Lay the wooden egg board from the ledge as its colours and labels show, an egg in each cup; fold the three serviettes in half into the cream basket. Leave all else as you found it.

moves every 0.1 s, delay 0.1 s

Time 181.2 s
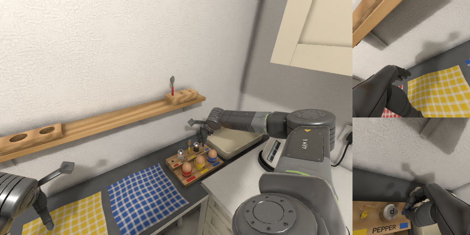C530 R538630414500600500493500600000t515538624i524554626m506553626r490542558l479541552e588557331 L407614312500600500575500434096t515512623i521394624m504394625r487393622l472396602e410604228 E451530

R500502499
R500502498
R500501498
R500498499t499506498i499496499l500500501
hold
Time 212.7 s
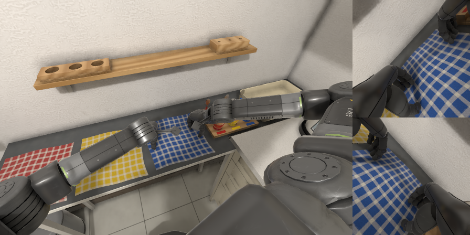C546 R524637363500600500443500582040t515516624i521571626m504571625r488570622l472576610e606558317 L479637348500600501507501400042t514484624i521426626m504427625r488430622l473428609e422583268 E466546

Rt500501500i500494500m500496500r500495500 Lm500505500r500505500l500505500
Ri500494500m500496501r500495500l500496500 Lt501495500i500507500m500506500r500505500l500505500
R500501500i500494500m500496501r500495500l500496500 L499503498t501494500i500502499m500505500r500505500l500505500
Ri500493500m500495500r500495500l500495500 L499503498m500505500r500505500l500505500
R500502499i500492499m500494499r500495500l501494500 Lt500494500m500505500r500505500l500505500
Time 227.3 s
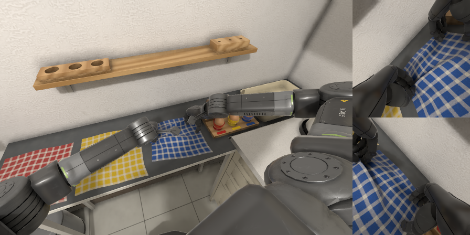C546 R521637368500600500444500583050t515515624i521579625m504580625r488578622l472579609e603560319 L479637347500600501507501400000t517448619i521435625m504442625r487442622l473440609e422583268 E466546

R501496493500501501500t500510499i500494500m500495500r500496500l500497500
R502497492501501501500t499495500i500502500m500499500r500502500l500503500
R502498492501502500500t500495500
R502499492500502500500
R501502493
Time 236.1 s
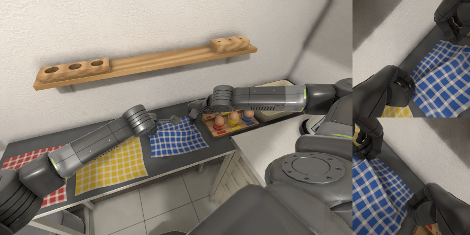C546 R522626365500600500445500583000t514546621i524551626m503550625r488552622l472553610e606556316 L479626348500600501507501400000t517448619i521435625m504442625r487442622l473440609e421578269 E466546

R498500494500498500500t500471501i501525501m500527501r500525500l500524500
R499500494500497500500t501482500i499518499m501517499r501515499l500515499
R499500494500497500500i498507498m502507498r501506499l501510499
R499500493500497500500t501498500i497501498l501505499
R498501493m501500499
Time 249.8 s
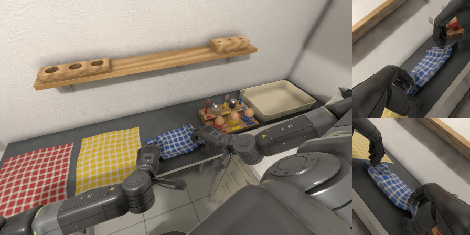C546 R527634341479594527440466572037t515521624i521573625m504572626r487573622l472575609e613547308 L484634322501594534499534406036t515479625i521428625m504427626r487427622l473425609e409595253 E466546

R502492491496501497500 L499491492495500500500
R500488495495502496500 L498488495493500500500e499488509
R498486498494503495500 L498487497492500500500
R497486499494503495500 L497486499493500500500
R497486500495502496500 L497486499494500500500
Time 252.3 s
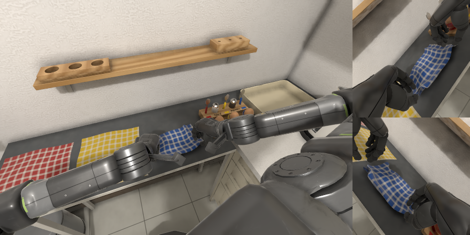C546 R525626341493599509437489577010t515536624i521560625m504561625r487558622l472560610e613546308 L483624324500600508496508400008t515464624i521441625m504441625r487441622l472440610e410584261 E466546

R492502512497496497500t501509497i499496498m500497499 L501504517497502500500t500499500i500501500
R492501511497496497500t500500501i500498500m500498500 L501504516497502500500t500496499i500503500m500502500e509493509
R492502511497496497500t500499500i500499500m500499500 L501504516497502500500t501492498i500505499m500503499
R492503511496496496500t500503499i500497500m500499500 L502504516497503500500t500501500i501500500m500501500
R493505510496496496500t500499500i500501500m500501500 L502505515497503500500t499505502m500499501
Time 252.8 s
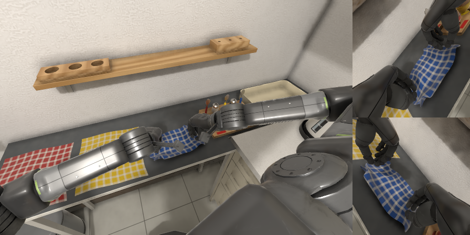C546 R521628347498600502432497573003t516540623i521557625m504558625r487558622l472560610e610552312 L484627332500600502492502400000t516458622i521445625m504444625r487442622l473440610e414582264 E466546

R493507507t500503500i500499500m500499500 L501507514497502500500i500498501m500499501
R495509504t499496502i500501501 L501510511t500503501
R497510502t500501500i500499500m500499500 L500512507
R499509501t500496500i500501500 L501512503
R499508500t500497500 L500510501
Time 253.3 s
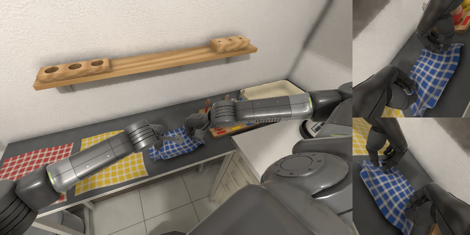C546 R519633350500600500430500571003t515539624i521557625m504557625r487558622l472560610e608557314 L485632338500600499490499400006t515464624i521443626m504443626r487442622l473440610e418583266 E466546

R499507499 L500508500
R499505499 L499506500
R500503499 L499504499
Rr500498500l500498500 L500502499
R499499499t500505499i500498499m500499500r500495500l500495500
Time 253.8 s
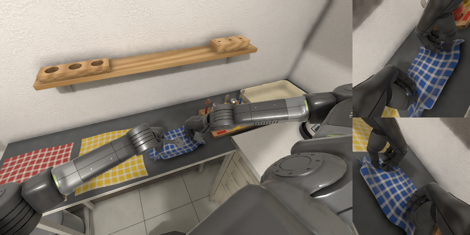C546 R519636350500600500430500571006t515536624i521558625m504557625r487557622l472559610e608558315 L485636338500600500490500400006t515464624i521443626m504443626r487442622l473440610e419585265 E466546

Rt501510497i500495498m500498499
Rt501511496i500495498m500497499
hold
Rt499493502i500503501m500502501r500505500l500505500
hold
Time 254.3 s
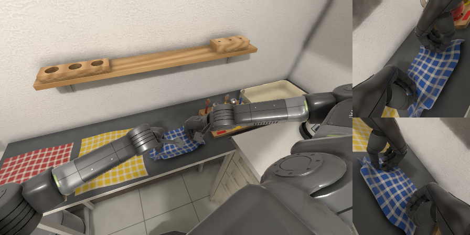C546 R519636350500600500430500571000t515544621i521555624m504555624r487553622l472555610e607558315 L485636338500600500490500400006t515464624i521443626m504443626r487442622l473440610e419585265 E466546

Ri500502501l501504500
Rt500497501
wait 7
Rt500497500i500503500m500503500r500503500l500503500 Lt500502500i500498500m500498500r500498500l500498500
Lt500503500i500497500m500497500r500497500l500497500
R499500499 L500500499
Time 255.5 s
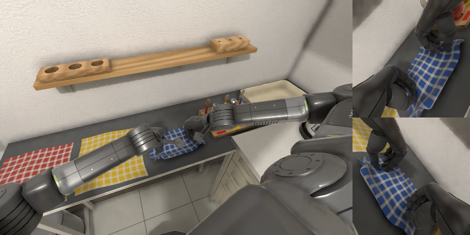C546 R519636350500600500430500571010t515534624i521559625m504559625r487560622l473562610e607558315 L485636338500600500490500400009t515465624i521441626m504441626r487440622l473439610e419585265 E466546

hold
R500501499 L500501499
hold
R500500499 L499501499
R499500499
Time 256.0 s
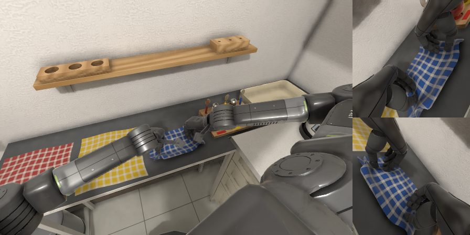C546 R519636350500600500430500571012t515533624i521560625m504560625r487561622l473563610e607558315 L485636338500600500490500400012t515467624i521440626m504440626r487439622l472437610e419585265 E466546

L499501499
R499501498
L500501499
hold
R500500499
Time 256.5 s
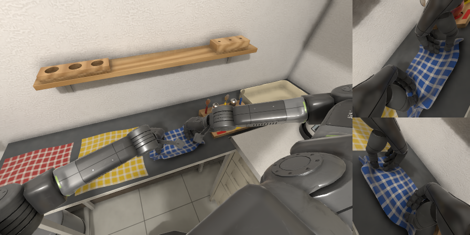C546 R519637350500600500430500571012t515533624i521560625m504560625r487561622l473563610e607559315 L485637338500600500490500400012t515467624i521440625m504440625r487439622l472437610e419586265 E466546

R500501500
Lm500499500
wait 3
R499500499i500500501
R500500498t500500501 L500500498
R500500497 L500500497
R501501495i500501500 L500500495i501499500
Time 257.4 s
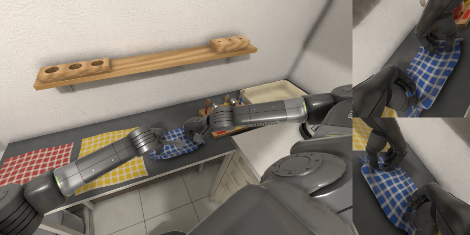C546 R519637350500600500430500571011t515534625i521560626m504560625r487561622l473563610e607559315 L486637338500600500490500400012t515467624i521440626m504439625r487439622l472437610e419586265 E466546

R501501494t501499500 L501500494
R502500493 L501500493
R502500492 L501500493
R502500492 L501500493m500501500
R502500493t500498500i500499500 L501500493i499501500
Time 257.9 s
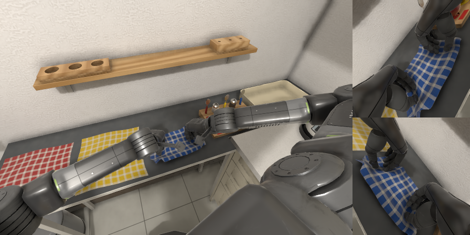C546 R520637347500600500430500571012t515534624i521561626m504560625r487561622l473563610e608558314 L486637335500600500490500400013t515467624i522439625m504439625r487439622l472437610e418586264 E466546

R501500494 L501500495
R501501495 L501500496
Li500501499
Ri500499499
Rt500501500
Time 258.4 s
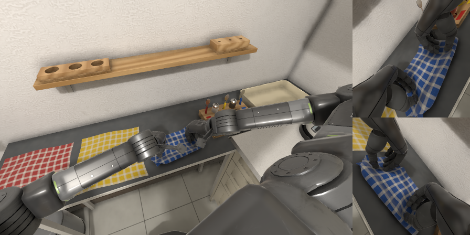C546 R521637346500600500430500571012t515534624i521560625m504560625r487561622l473563610e609557314 L487637334500600500490500400011t515466624i521440625m504440625r487439622l472437610e418587264 E466546

hold
Li500500501m500499500
hold
R499500499 L500500498
R500500498t501499500
R500500496t501498501 L500500496
R501500494i500500501 L501500495
R502500493 L501501494
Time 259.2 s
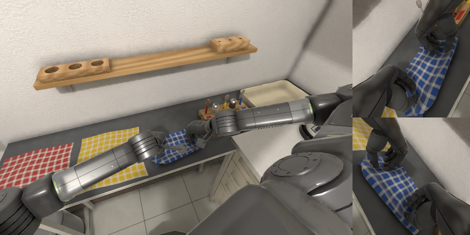C546 R521637345500600500430500571011t515535624i521560625m504560625r487561622l473563610e609557314 L487637333500600500490500400012t515467624i521440626m504439625r487439622l472437610e418587264 E466546

R502500493 L501500494
R502500492 L501500493i500500499
R502500492t500498500 L502500493i500501499
R502500493 L502500494
R501500495i500499499 L501500496
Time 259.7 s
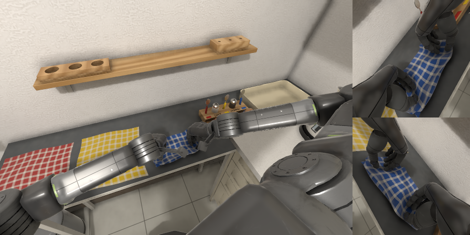C546 R522637342500600500430500571013t515533625i521561626m504560625r487561622l473563610e610555313 L488637331500600500490500400012t515466624i521440625m504439625r487439622l472437610e418588263 E466546

R500500496t500499500 L500500497m500501500
hold
R500500498t500499500
Rt500499500
Rt500499500
hold
Lt500501500i501500500
R499497500 L499497499i501500501
R499494500t501500501i500500501 L498492499
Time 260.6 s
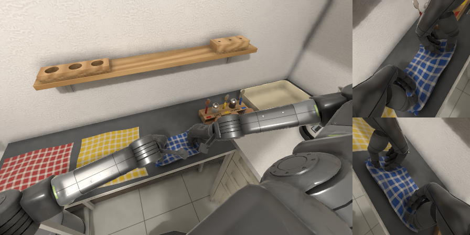C546 R522637341500600500430500571012t515533624i521560625m504560625r487561622l473563610e610555313 L488637330500600500490500400011t515466624i521440625m504440625r487439622l472437610e418588263 E466546

R499489500 L497486500
R499485501t500501500 L496482500i499500500
R499482504i500500499 L490481500500499500500
R498480507500502500500 L483480501500498500500
R498482511500505500500 L477481502500498500500
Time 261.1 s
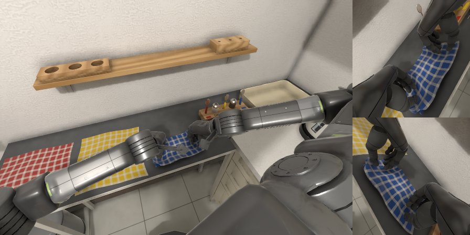C546 R522631342500600500430500572012t515533625i521560625m504560625r487561622l473563610e611552311 L485630330500600500491500400012t515467624i521439626m504440625r487439622l472437610e414584263 E466546

R497485514500509500500 L475484502500498500500
R497487516500510500500 L474486503500497500500
R497486517500510500500 L474487503500497500500
R497487516500509500500 L476487502500497500500e486490495
R497489514500508500500 L479489501500498500500e487490495
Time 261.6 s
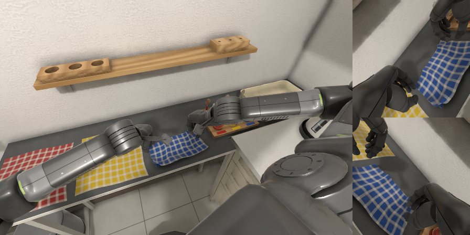C546 R521624350500600500442500581012t515533624i521560625m504560625r487561622l473563610e609553313 L473623332500600500496500400012t515467624i521439626m504440625r487439622l472437610e407580260 E466546

R498490512501507500500 L483490501500498500500
R498492509500505500500 L486492501
R498494507500504500500 L489494500500499500500
R499495505500503500500 L491495500
hold
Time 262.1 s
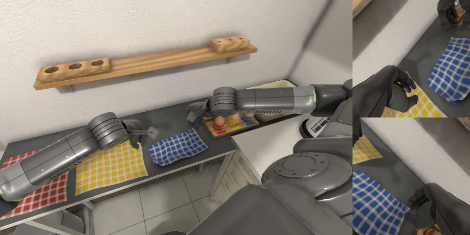C546 R521620356500600500450500587012t515533624i521560625m504560625r487561622l473563610e608556315 L466619333500600500498500400012t515467624i521439626m504440625r487439622l472437610e403577258 E466546

hold
hold
R499499499500502500500t500495500i500505500m500506500r500505500l500505500 L492498497t500505500i500495499m500494500r500495500l500495500
R500499499500505500500t500489500i500511500m500511500r500510500l500509500 L483495496501499500500t500510500i500490499m500489500r500490500l501491500
R499499498501508500500t500484500i500515500m500515500r500514500l500512500 L471492494t500515500i500485500m500485500r500489500l500488500
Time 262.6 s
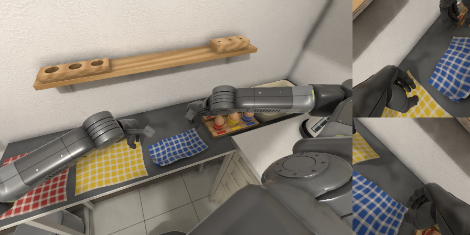C546 R521620356500600499453500589022t515529624i521565625m504566625r487566622l473568610e607556315 L462618332500600500499500400022t515472624i521435625m504434625r487434622l473432610e400577256 E466546

R500500497500511500500t500486500i500514500m500513500r500514500l500513500 L464490493t500512500i500487500m500488500r500488500l500488500
R500501498500514500500l500510500 L459490493i500493500l500491499
R501501498500517500500m500504500 L460490493t500503500e478489479
R501502498500518500500 L460490493l500498500
R502502498500518500500 L460491493
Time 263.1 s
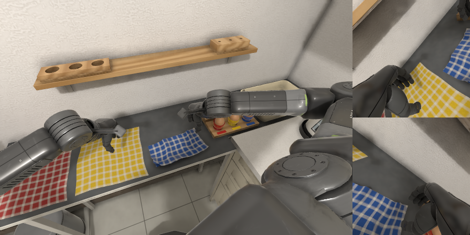C546 R521621356499600500477500597049t515515624i521579625m504579625r487580622l473582610e605561318 L443613329500600501499501400046t515484624i521423625m504422625r487422622l473419609e390573246 E466546

R501502498500517500500 L459494493
R501501497499517500500 L459496493500499500500
R501501498499518499500 L458498494500498500500
R501501498500518499500 L460501494500498500500
R501501498500517500500 L464502495
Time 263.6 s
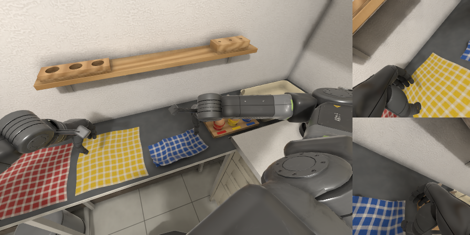C546 R522622355499600499508501600050t515515624i521579625m504579625r487580622l473582610e599568322 L423612327500600500501500400046t515484624i521423625m504422625r487422622l473419609e382571234 E466546

R501501498500517500500 L470503496500499500500
R501501498500518500500 L478502497500499500500
R501502498500518500500 L484501497
R501502498500518500500e486511507
R501502497499517500500 L497499498
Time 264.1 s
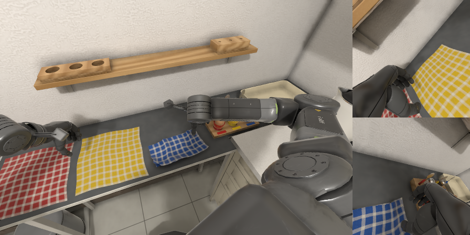C546 R523624355498600499538502592050t515515624i521579625m504579625r487580622l473582610e593575325 L412613326500600500502500400046t515484624i521423625m504422625r487422622l473419609e380571229 E466546

R501501497499517500500
R502501498499517500500
R501501498500518500500e486509506
R501502498500518500500e487497510 Le499496500
R500502497500517500500e487483514
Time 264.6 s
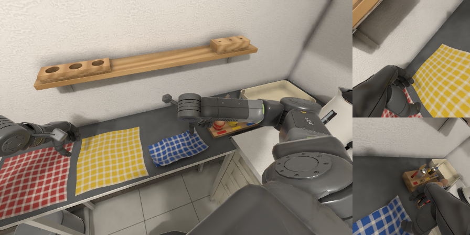C546 R523625354497600498565503576050t515515624i521579625m504579625r487580622l473582610e586578328 L412613326500600500502500400046t515484624i521423625m504422625r487422622l473419609e380571229 E466546

R501501498500517500500e488478514
R501501498499518500500e488480513 L500499499500499500500
R502502498499518500500e488484511
R502501498500518500500e489487509 L500499498
R501502498500516500500e490490507
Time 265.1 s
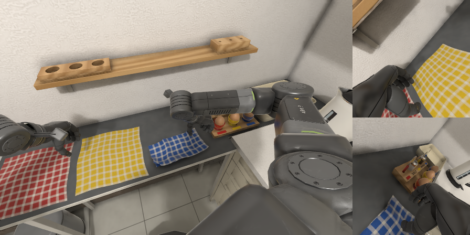C546 R524626354497600499583503555050t515515624i521579625m504579625r487580622l473582610e582570333 L412613326500600500503500400046t515484624i521423625m504422625r487422622l473419609e380570229 E466546

R501509497500511500500
R502516496
R502518496
R502514497
R501511497
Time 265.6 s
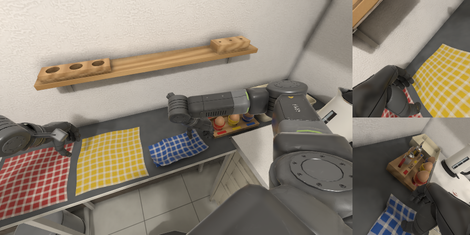C546 R525634353497600499590503544050t515515624i521579625m504579625r487580622l473582610e579570335 L412614325500600500503500400046t515484624i521423625m504422625r487422622l473419609e380570229 E466546

R501507498 L500499499
R500503499
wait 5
R500498498
hold
hold
hold
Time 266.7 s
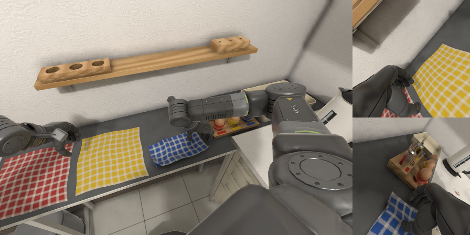C546 R525636353497600499590503544050t515515624i521579625m504579625r487580622l473582610e579571334 L412614326500600500503500400046t515484624i521423625m504422625r487422622l473419609e380570229 E466546

R500500499
R500501499
R500502499
R500502499
R500502498
R500501498
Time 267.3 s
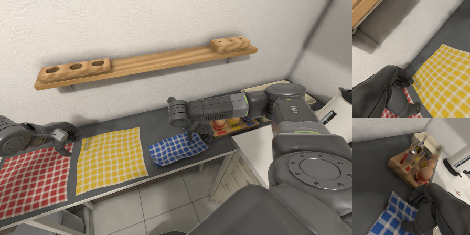C546 R525637353497600499590503544050t515515624i521579625m504579625r487580622l473582610e579572334 L412614326500600500503500400046t515484624i521423625m504422625r487422622l473419609e380570229 E466546

R500501499
R500502499
R500502499
R499503499
R500502499i500500501
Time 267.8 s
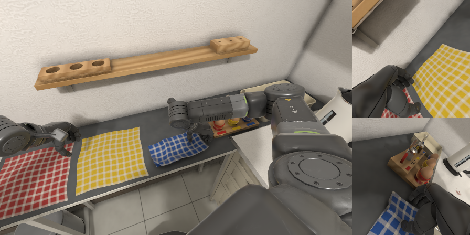C546 R525638353497600500590503544050t515515624i521579625m504579625r487580622l473582610e579572335 L412614326500600500503500400046t515484624i521423625m504422625r487422622l473419609e380570230 E466546

hold
R500502499m501500501
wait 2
Ri500501500
hold
Rm499500500
hold
Rt500503500i500497500m500497500r500497500l500499499
R499502498t500509500i500492500m500492500r500491500l500494499
R498502497t500512500i500488500m500488500r500488500l500489500
R496502496t500511500i500488500m500488500r500487500l500487500
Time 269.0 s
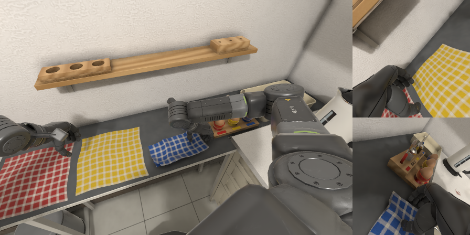C546 R525637353498600500590502544045t515518625i521578626m504577625r487576622l473579609e579572335 L412614326500600500503500400046t515484624i521423625m504422625r487422622l473419609e380570230 E466546

R495502496t500510500i500486499m500490500r500494500l500489500
R494502496t500504500i500490499m500495500r500495500l500495500
R494502496t500503500i500490499m500497500l500498500
R495502496i500491499l500499500
R496502496
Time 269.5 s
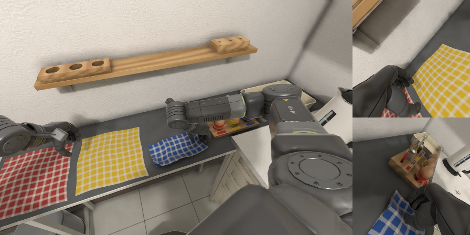C546 R524637352498600500590502544021t515531625i521571626m504563625r487563622l472565609e577573335 L412614326500600500503500400046t515484624i521423625m504422625r487422622l473419609e380570229 E466546

R495502496t500504499i500494499m500498500r500496500l500496500
R495502496t501512497i500491498m500496499l500496500
R495502496t501517494i500487496m500495498
R496501496t501511496i500489497r500498499l500498500
R496500497t500502499i500497499l500498500
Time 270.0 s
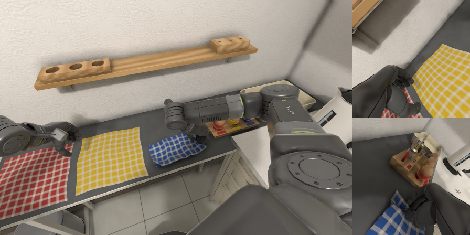C546 R522638351497600500590503544001t516544621i521559624m504560625r487559622l472561609e576573335 L412614326500600500503500400046t515484624i521423625m504422625r487422622l473419609e380570229 E466546

R497499497t500497502i500501501m500499500r500499500
Rt500495502i500502501
R499499498t500495502i500502501r500499500
Rr500498500l500499500
Rt500497501
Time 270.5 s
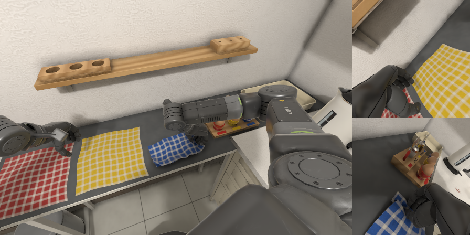C546 R521638351497600499590503544005t516540623i521560625m504559625r487557621l472559609e575574335 L412614326500600500503500400046t515484624i521423625m504422625r487422622l473419609e380570229 E466546

Rt499497501
Ri500501501
Rm500500501
hold
Rm500499500r500499500l501499500
Rt500501500i500500499
Rt501506498i500498499m500497499l500499500
R499500498t501512496i500494498m500496499
Rt501514495i499493498m501495498
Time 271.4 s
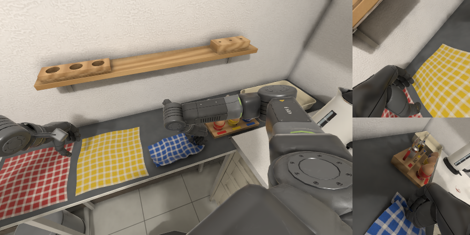C546 R521638350497600499590503544000t516543622i521558624m504557625r487555621l472557609e575574335 L412614326500600500503500400046t515484624i521423625m504422625r487422622l473419609e380570229 E466546

R498499498
hold
Rl500499500
Rr500499500
hold
hold
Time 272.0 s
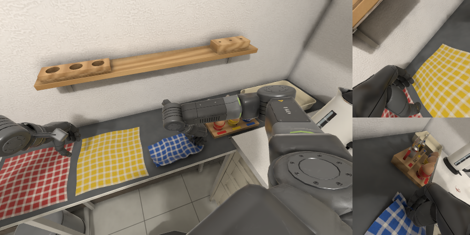C546 R520638350497600499590503544000t516544622i520558624m505557625r487554621l472556609e575574335 L412614326500600500503500400046t515484624i521423625m504422625r487422622l473419609e380570229 E466546

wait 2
R499497499500499500500
R499495499500498500500
R498491499500496500500
R497489499500495499500
R496486499500494499500
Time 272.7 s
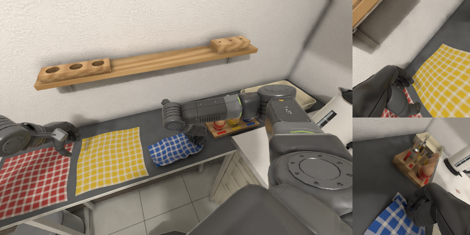C546 R520636350497600499588503548000t516544622i520558624m505557625r487554621l472556609e575573336 L412614326500600500503500400046t515484624i521423625m504422625r487422622l473419609e380570229 E466546

R495484500500493499500
R495483500501493499500e498490504
R495483499501492499500e498489504
R495483499501492499500e499487504
R496483499500493499500e499488503
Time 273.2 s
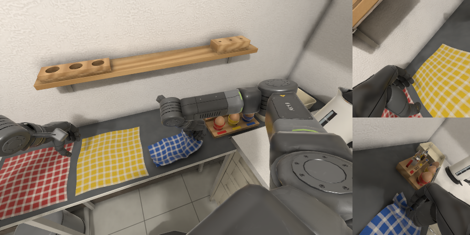C546 R518628350499600499581501558000t516544622i520558624m505557625r487554621l472556609e574568337 L412613326500600500503500400046t515484624i521423625m504422625r487422622l473419609e380570229 E466546

R495484500500493500500e499488503
R496486500500494500500e499488503
R497488499500495500500
R498490499500496499500
R498492499501497499500
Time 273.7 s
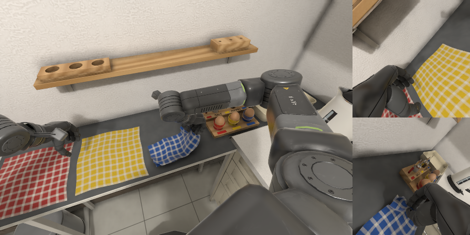C546 R516621351500600499575501566000t516544622i520558624m505557625r487554621l472556609e574563338 L413613326500600500503500400046t515484624i521423625m504422625r487422622l473419609e380570229 E466546

R498494499501498500500
hold
R500498499500499500500
hold
hold
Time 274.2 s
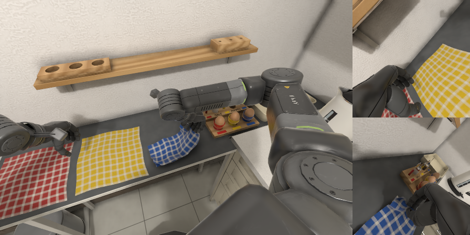C546 R515619351500600500573500569000t516544622i520558624m505557625r487554621l472556609e574562339 L412613326500600500503500400046t515484624i521423625m504422625r487422622l473419609e380570229 E466546

hold
R498496499500498500500e499491501
R496492499500496500500e499489501
R494487500500493500500e499485502
R494485499500491500500e499484502
